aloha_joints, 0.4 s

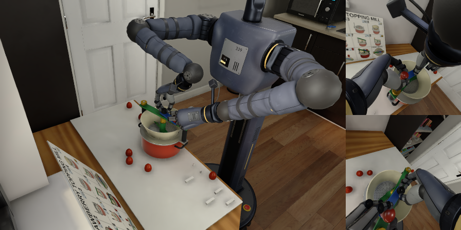R joints 94 12 -103 114 84 -115 173, 400 -68 212, 0 0 -100, 33 -94 0, 15, tips 10 31 124, 24 61 125, 7 62 125, -10 43 56, -22 42 51. L joints 111 39 -144 134 151 30 6, 393 8 227, -18 -78 -60, -98 22 0, 18, tips 15 -29 124, 23 -61 126, 7 -64 126, -10 -43 56, -22 -42 51. Torso joints 777. Camera 925 634 827, -51 -63 -59, -80 59 6
[1.941, 0.687, -2.518, 2.338, 2.637, 0.517, 0.113, 0.19, 0.015, -0.029, 0.124, 0.023, -0.061, 0.126, 0.007, -0.064, 0.126, -0.010, -0.043, 0.056, -0.022, -0.042, 0.051, 1.633, 0.205, -1.791, 1.998, 1.462, -2.002, 3.014, 0.16, 0.010, 0.031, 0.124, 0.024, 0.061, 0.125, 0.007, 0.062, 0.125, -0.010, 0.043, 0.056, -0.022, 0.042, 0.051, 0.777]

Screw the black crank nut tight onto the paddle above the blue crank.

[1.943, 0.695, -2.521, 2.342, 2.633, 0.515, 0.112, 0.03, 0.017, -0.049, 0.118, 0.021, -0.047, 0.120, 0.006, -0.055, 0.122, -0.010, -0.043, 0.057, -0.022, -0.042, 0.051, 1.633, 0.205, -1.791, 1.995, 1.462, -2.001, 3.016, 0.20, 0.010, 0.029, 0.124, 0.024, 0.064, 0.125, 0.007, 0.065, 0.125, -0.011, 0.043, 0.056, -0.021, 0.041, 0.051, 0.777]
